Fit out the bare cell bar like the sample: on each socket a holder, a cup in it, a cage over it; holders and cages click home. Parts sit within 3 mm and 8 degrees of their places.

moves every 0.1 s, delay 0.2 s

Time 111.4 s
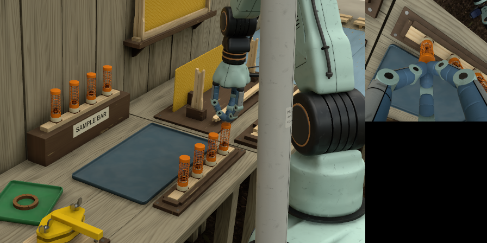C525 R538667609500600500456500410000t500494647i506504647m495504647e552540551

R491465505t500433502i561536501m438535501
R491462505t500439496i557533496m442533496
R491464505t500464492i535520492
R492472504
R494481503t500495498i505503498
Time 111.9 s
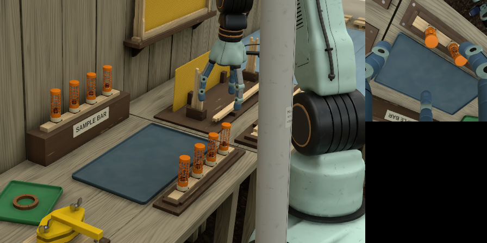C525 R534651612500600500456500410116t500433651i557533652m444532652e553536544

R497490502
Rm499501500
R500500500
hold
hold
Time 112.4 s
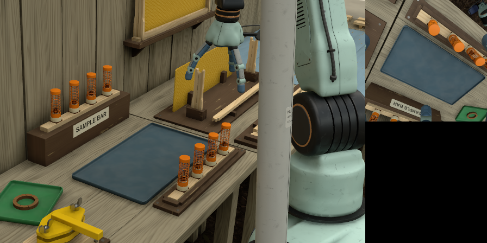C525 R532641613500600500456500410142t500418646i571541647m429541646e554534541

hold
hold
hold
hold
hold
